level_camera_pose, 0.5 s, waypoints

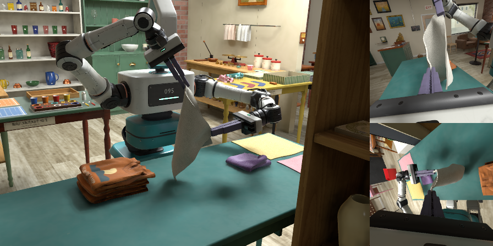R 4 215 1181, 50 83 24, -85 53 -5, 3. L 110 383 1164, -91 17 -38, -39 0 92, 3. Base. Camera 1350, 1 29 96, 100 -2 0
R501554545550583524415553495003 L528596541409517462461500592003 B500500500

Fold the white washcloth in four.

R499554544552584518426554461000 L530588544414531459457500590002
